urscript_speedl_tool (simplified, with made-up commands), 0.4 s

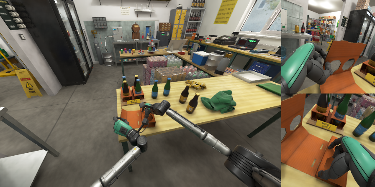R 20 521 424, -34 94 -4, -10 0 99, 50, tips 16 2 124, 15 91 125, 6 43 74, -10 41 66, -21 39 60. L -126 494 379, -25 46 85, 89 46 1, 0, tips 19 -42 104, 18 -58 107, 6 -44 63, -10 -42 56, -22 -42 51. Base. Camera 592, 0 61 79, 100 0 0

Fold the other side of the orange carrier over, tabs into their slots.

right: speedl(in_tool([0.000, 0.000, 0.000, 0.00, 0.00, 0.00]), a=5)
right: rq_move(162)
right: set_thumb([-0.003, 0.003, -0.001])
right: set_index([0.000, 0.000, 0.000])
right: set_middle([0.000, 0.000, 0.000])
right: set_ring([0.000, 0.000, 0.000])
right: set_little([0.000, 0.000, 0.000])
left: speedl(in_tool([0.003, 0.080, 0.007, 0.01, 0.06, 0.93]), a=5)
left: rq_move(255)
left: set_thumb([0.000, 0.000, 0.000])
left: set_index([0.000, 0.000, 0.000])
left: set_middle([0.000, 0.000, 0.000])
left: set_ring([0.000, 0.000, 0.000])
left: set_little([0.000, 0.000, 0.000])
set_base([0.000, 0.000, 0.000])
